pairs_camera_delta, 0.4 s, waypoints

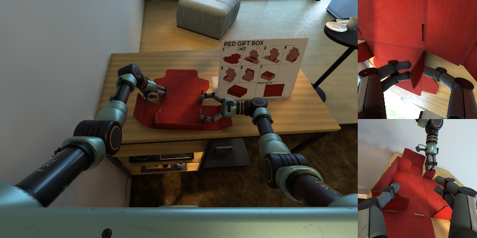R 112 -55 764, -97 -4 25, 7 -99 12, 74, tips 0 -47 146, 12 44 147, -12 44 146. L -103 -120 866, 40 26 88, -92 9 39, 22, tips 0 20 129, 12 -19 130, -12 -19 130. Base. Head 0 57. Camera 1532, 0 -54 -84

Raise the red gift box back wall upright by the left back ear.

R: position x=+1 y=+9 z=+7 rotation rx=+0.7 ry=+0.3 rz=-0.3 grip=+14 thumb thumb_x=+0 thumb_y=-12 thumb_z=-2 index index_x=+0 index_y=+0 index_z=+0 middle middle_x=+0 middle_y=+0 middle_z=+0 | L: position x=-1 y=-14 z=+9 rotation rx=+2.3 ry=+0.7 rz=-0.6 grip=+1 thumb thumb_x=+0 thumb_y=+0 thumb_z=+0 index index_x=+0 index_y=+0 index_z=+0 middle middle_x=+0 middle_y=+0 middle_z=+0 | base forward=+0 left=+0 turn_left=+0.0
